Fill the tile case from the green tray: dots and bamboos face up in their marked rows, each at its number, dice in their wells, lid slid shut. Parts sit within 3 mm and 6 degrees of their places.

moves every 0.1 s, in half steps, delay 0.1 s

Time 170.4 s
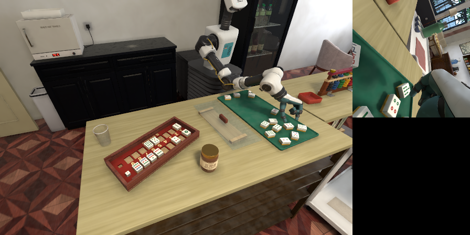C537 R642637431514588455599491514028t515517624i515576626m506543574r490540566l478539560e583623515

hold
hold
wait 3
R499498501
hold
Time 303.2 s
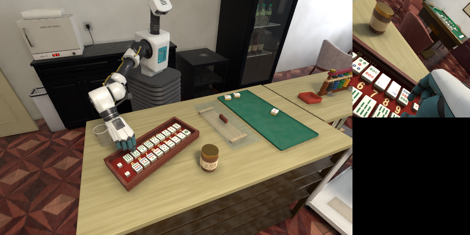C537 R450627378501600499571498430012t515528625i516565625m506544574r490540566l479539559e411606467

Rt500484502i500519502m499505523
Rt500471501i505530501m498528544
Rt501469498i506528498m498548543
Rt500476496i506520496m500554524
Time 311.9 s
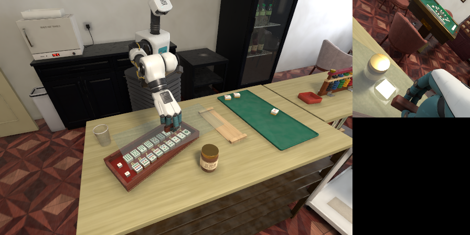C537 R492602379497600504552505415012t516532624i523559626m506559624r490543556l478542551e463588465

hold
hold
R500496506
hold
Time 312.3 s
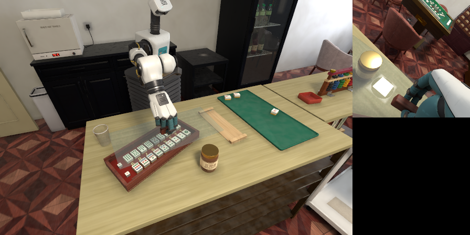C537 R491602377496600504549505413012t516532624i523559626m506559624r490543556l478542551e463587465

hold
hold
hold
B499498501
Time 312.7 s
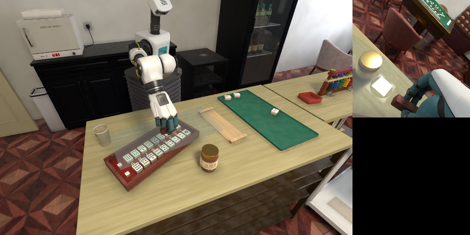C537 R491602377496600504550505413012t516532624i523559626m506559624r490543556l478542551e463587465

B496495502
B494491503
B492487503
B490484504
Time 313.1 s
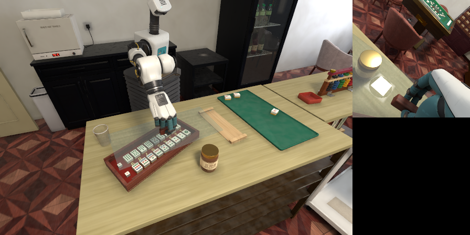C537 R489602376496600504550505414012t516532624i523559626m506559624r490543556l478542551e460587464

Rt501513497 B488481505
B486478506
B485475507
B483472508
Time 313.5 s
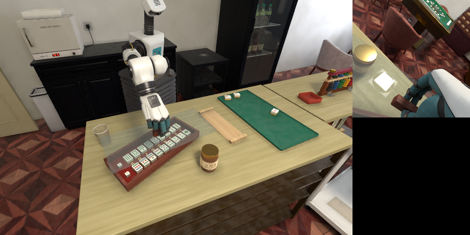C537 R483602374496600504551505414012t516532624i523559626m506559624r490543556l478542551e454587462

B481469509
B479467510
B478465510
B477463511
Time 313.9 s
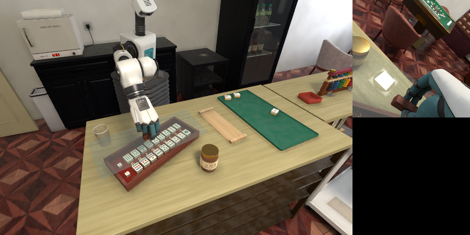C537 R474602370496600504554505416012t516532624i523559626m506559624r490543556l478542551e444587457

B476460511
B474458512
B473457512
B473456513
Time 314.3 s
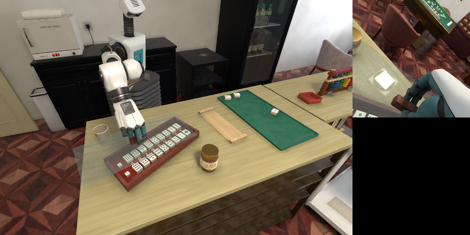C537 R463602364496600503556505418012t516532624i523559626m506559624r490543556l478542551e430587451

B472455513
B472454513
B471453513
B471453513
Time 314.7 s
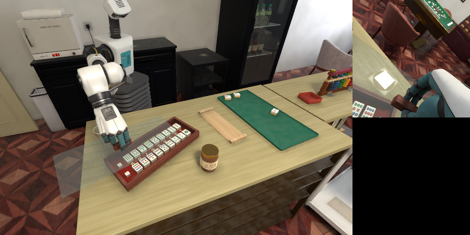C537 R451602358496600503559505420012t516532624i523559626m506559624r490543556l478542551e415587443

B471453514
B471453514
B471454513
B472454513
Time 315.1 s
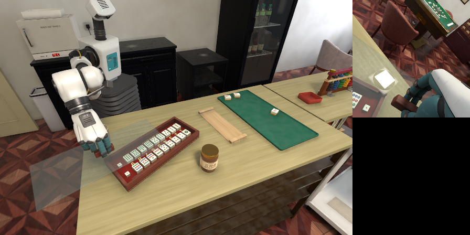C537 R436602350496600503563505422012t516532624i523559626m506559624r490543556l478542551e395587432

B473455513
B473456513
B473458512
B475459511
